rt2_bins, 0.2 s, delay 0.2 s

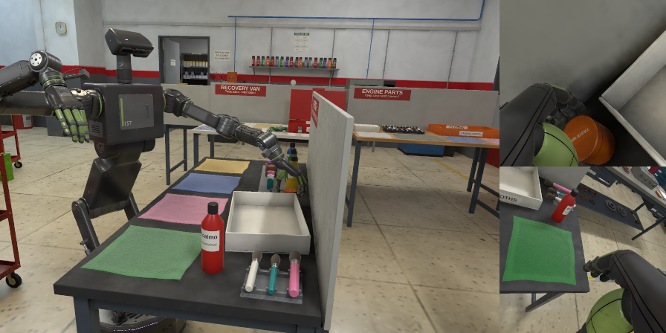R 370 -387 303, 0 0 -100, 100 0 0, 96, tips 15 -12 123, 21 106 124, 4 106 125, -13 107 122, -28 104 102. L 710 268 47, 2 -1 -100, -91 -41 -1, 73, tips 15 -3 124, 21 -91 126, 4 -90 125, -12 -91 122, -27 -91 109. Base. Camera 1360 -832 481, -59 76 -25, 78 62 4

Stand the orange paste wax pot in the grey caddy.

0 128 128 128 128 128 128 0 128 128 128 128 128 128 128 128 128 128 128 128 128 128 128 128 128 128 128 128 128 91 128 128 128 128 129 129 128 128 128 128 128 128 128 128 128 128 128 128
